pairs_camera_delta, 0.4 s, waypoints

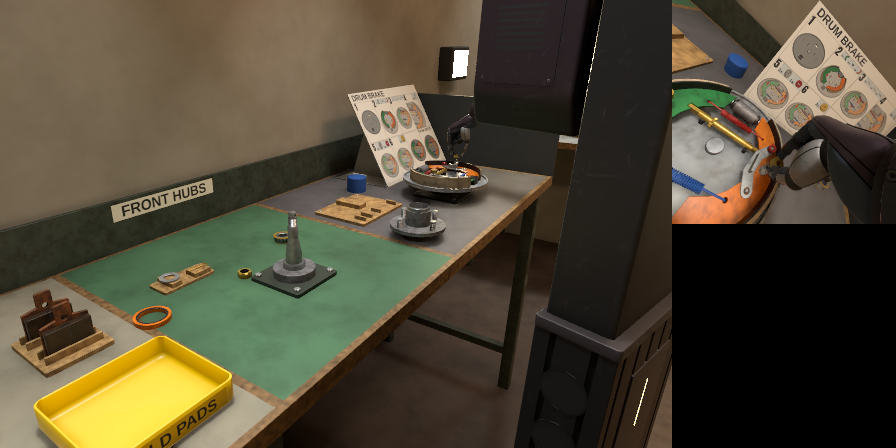R 353 -207 1381, 0 93 36, -76 -23 61, 4, tips 14 28 105, 13 52 106, 6 38 53, -8 36 47, -18 35 43. Base. Camera 412, 0 -93 -36

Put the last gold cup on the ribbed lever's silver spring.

position x=+1 y=+14 z=+4 rotation rx=+0.2 ry=+0.2 rz=+0.1 grip=-4 thumb thumb_x=+1 thumb_y=+10 thumb_z=-3 index index_x=+1 index_y=-11 index_z=-4 middle middle_x=+0 middle_y=+0 middle_z=+0 ring ring_x=+0 ring_y=+0 ring_z=+0 little little_x=+0 little_y=+0 little_z=+0 | base forward=+0 left=+0 turn_left=+0.0
